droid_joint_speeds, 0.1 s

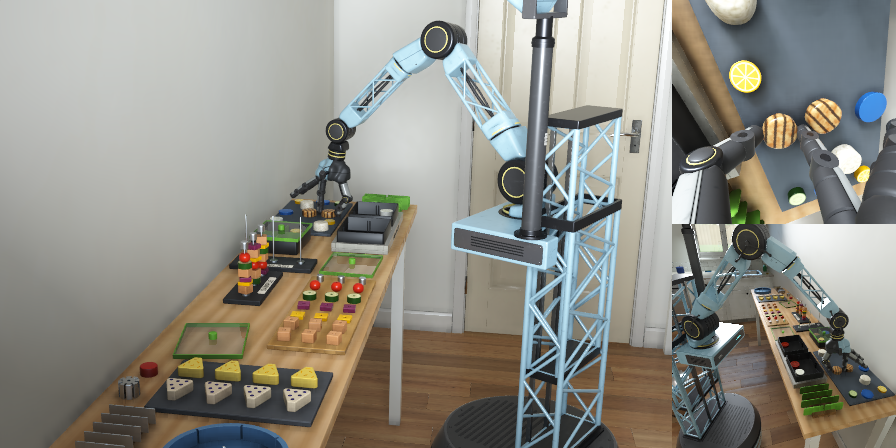R joints 6 35 14 102 -13 34 5, 771 66 925, 17 3 -99, 97 18 17, 43, tips 0 -39 176, 30 126 155, 0 27 191, -30 126 155. Torso joints 477. Base. Camera -1099 2315 1688, 61 -75 -27, -77 -63 0

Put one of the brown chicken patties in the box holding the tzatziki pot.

[0.00, 0.00, 0.00, 0.00, 0.00, 0.00, 0.00, 0.82, 0.000, 0.012, 0.000, 0.000, 0.000, 0.000, 0.000, 0.000, 0.000, 0.000, 0.000, 0.000, 0.000, 0.000, 0.000, 0.00]
